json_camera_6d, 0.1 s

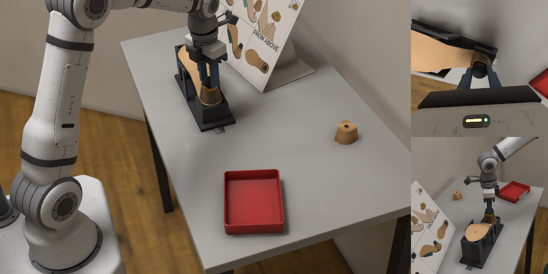R 9 -152 1460, 9 76 65, 65 45 -61, 35. Camera 957, -9 -76 -65
{"arm": {"position": [0.009, -0.152, 1.460], "rotation": [0.758, -0.473, 0.448, 0.646, 0.453, -0.614], "gripper": 0.035}}

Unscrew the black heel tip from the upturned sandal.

{"arm": {"position": [0.009, -0.152, 1.460], "rotation": [0.758, -0.473, 0.449, 0.646, 0.453, -0.614], "gripper": 0.050}}
